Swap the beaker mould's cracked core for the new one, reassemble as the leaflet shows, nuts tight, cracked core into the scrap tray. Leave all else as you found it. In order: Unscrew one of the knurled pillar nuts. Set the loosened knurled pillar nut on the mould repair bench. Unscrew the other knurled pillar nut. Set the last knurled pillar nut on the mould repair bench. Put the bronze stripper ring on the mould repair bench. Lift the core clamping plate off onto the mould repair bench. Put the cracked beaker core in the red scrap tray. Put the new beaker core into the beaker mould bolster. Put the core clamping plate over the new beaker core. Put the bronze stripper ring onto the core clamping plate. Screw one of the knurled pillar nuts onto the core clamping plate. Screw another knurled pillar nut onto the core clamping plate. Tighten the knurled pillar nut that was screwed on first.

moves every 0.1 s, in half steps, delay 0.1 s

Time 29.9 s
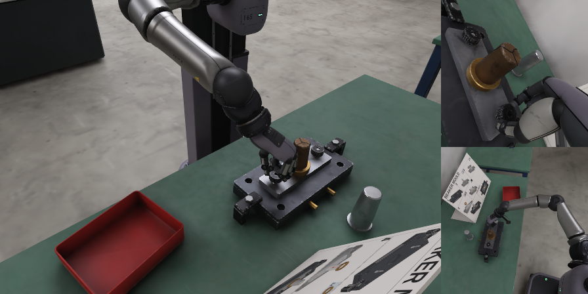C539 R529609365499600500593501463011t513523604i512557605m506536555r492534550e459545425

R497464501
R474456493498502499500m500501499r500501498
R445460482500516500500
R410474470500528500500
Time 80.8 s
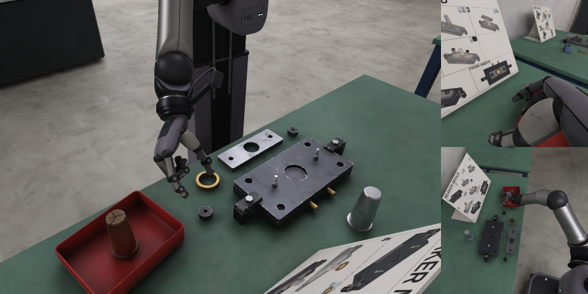C539 R496593345555574462444500417035t512506604i512572605m506537562r492534555e486509434

R640500521499484497500
R642500522499482497500
R642498522498482499500
R640498521498482499500
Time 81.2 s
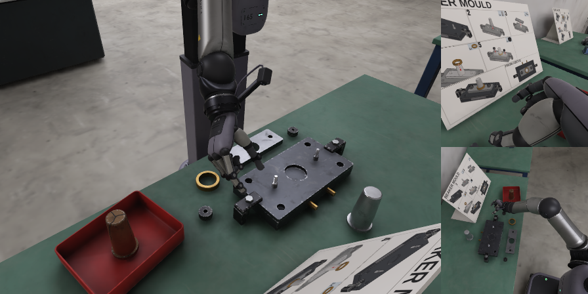C539 R519593348559573467452500413035t512506604i512572605m506537562r492534555e499510436

R640498521498484499500
R640500521499484497500e576522519
R634506519499484497500
R622514519499484497500
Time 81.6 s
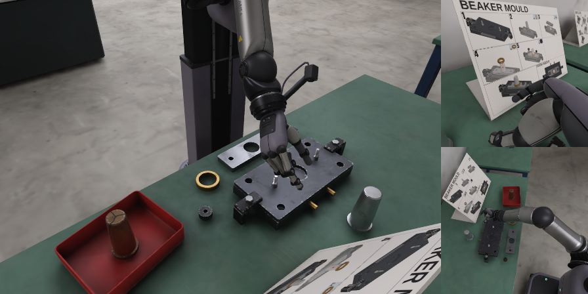C539 R542594351563573472460500408035t512506604i512572605m506537562r492534555e512513439

R588528514498486499500
R555538510498488499500
R525532506
hold
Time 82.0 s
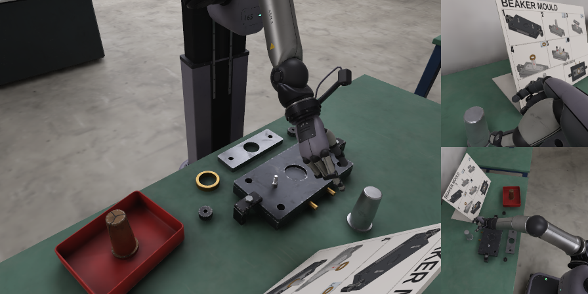C539 R556599354565572477467500406035t512506604i512572605m506537562r492534555e517519438

hold
R501500503
hold
hold
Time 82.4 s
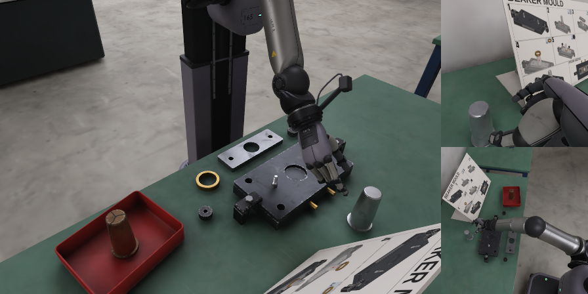C539 R557600354565572478468500405035t512506604i512572605m506537562r492534555e517520438

hold
hold
R499498502
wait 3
R515514498
R531532491
R546548486500498500500
